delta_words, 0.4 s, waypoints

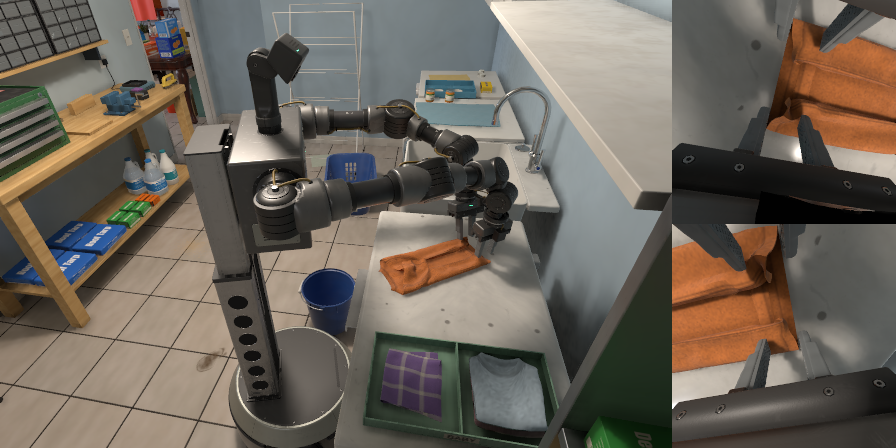R 433 820 965, -5 100 6, 92 2 39, 36. L 398 820 1054, 7 96 -27, -92 -5 -39, 36. Base. Camera 1713, -3 58 81, 100 4 0

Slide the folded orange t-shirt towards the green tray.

R right 1 down 18 away 1 tipleft 1 L right 4 down 17 near 2 tipnear 1 tipleft 2
